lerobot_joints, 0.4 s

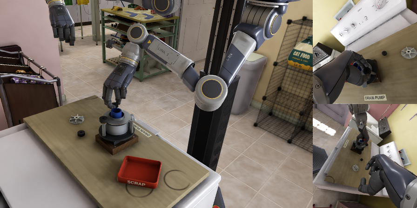R joints 68 93 -84 75 126 -84 -70, 480 -327 273, 0 0 -100, 22 98 0, 16, tips 17 25 107, 17 68 108, 6 43 74, -10 40 66, -22 39 60. L joints -4 52 -64 90 10 -107 79, 476 -47 144, 0 0 -100, -97 -26 0, 18, tips 14 -30 124, 24 -64 125, 6 -63 125, -10 -42 56, -22 -42 51. Torso joints 724. Base. Camera 913 550 567, -64 -59 -49, -71 70 7
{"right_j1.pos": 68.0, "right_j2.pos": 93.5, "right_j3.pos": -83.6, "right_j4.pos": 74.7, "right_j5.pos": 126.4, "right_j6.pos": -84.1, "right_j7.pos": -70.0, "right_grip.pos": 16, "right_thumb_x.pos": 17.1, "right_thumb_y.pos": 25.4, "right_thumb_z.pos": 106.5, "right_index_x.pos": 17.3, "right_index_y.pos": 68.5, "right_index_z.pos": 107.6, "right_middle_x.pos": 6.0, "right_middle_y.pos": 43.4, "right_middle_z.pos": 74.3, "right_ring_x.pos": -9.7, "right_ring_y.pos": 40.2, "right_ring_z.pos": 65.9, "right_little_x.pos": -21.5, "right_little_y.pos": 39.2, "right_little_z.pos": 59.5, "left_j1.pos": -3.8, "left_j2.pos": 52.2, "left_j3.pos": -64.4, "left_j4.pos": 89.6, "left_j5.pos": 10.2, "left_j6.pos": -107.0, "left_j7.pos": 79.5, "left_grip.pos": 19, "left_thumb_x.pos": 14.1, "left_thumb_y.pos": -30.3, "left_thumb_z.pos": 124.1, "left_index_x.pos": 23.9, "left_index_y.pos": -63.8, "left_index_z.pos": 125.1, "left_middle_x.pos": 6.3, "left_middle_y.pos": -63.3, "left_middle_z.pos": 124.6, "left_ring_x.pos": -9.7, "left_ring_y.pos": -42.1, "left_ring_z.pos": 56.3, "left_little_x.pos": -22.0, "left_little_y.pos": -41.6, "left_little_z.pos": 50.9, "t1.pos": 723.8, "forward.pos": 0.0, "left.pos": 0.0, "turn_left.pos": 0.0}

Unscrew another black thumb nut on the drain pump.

{"right_j1.pos": 68.0, "right_j2.pos": 93.4, "right_j3.pos": -83.6, "right_j4.pos": 74.6, "right_j5.pos": 126.4, "right_j6.pos": -84.2, "right_j7.pos": -70.1, "right_grip.pos": 16, "right_thumb_x.pos": 17.1, "right_thumb_y.pos": 24.7, "right_thumb_z.pos": 106.6, "right_index_x.pos": 17.2, "right_index_y.pos": 68.4, "right_index_z.pos": 107.9, "right_middle_x.pos": 6.0, "right_middle_y.pos": 43.2, "right_middle_z.pos": 74.5, "right_ring_x.pos": -10.5, "right_ring_y.pos": 40.2, "right_ring_z.pos": 66.0, "right_little_x.pos": -21.0, "right_little_y.pos": 38.9, "right_little_z.pos": 59.7, "left_j1.pos": -0.4, "left_j2.pos": 51.7, "left_j3.pos": -65.7, "left_j4.pos": 92.1, "left_j5.pos": 11.9, "left_j6.pos": -102.5, "left_j7.pos": 72.5, "left_grip.pos": 5, "left_thumb_x.pos": 14.7, "left_thumb_y.pos": -31.2, "left_thumb_z.pos": 124.2, "left_index_x.pos": 23.8, "left_index_y.pos": -63.7, "left_index_z.pos": 125.1, "left_middle_x.pos": 6.3, "left_middle_y.pos": -63.2, "left_middle_z.pos": 124.6, "left_ring_x.pos": -9.8, "left_ring_y.pos": -42.3, "left_ring_z.pos": 56.2, "left_little_x.pos": -21.5, "left_little_y.pos": -41.2, "left_little_z.pos": 51.1, "t1.pos": 723.8, "forward.pos": -0.2, "left.pos": -0.2, "turn_left.pos": 0.0}
